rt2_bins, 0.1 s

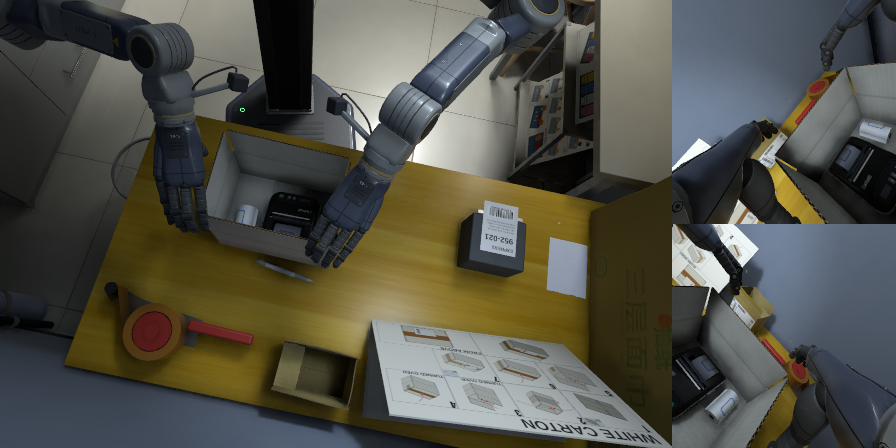R 532 -139 954, 11 0 -99, 99 3 11, 96, tips 15 -27 114, 21 121 114, 4 122 116, -12 122 112, -28 116 93. L 598 92 952, 8 -7 -99, -79 60 -11, 96, tips 15 29 113, 21 -122 113, 4 -123 114, -13 -124 111, -29 -120 89. Base. Camera 810 31 1645, -29 8 -95, 5 100 7

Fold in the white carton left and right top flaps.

0 129 129 116 129 128 127 1 128 131 130 128 126 130 128 126 130 128 126 130 129 126 130 128 127 116 128 129 128 0 128 128 128 128 128 128 128 128 128 128 128 128 128 128 128 128 128 128
